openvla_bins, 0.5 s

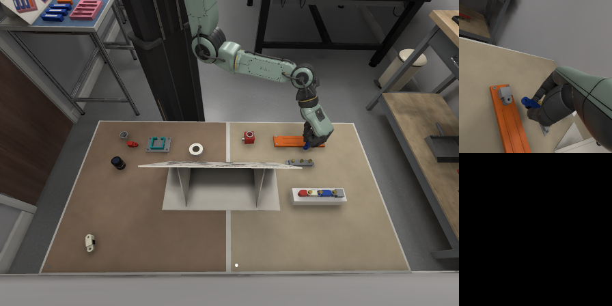R 319 -45 815, -7 59 80, 64 64 -42, 5, tips 19 39 148, 21 73 150, 8 54 76, -14 51 67. Base. Camera 741, 2 -50 -86

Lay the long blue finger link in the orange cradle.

111 113 143 126 164 188 0 129 127 128 128 128 128 128 128 128 128 128 128 128 128 128
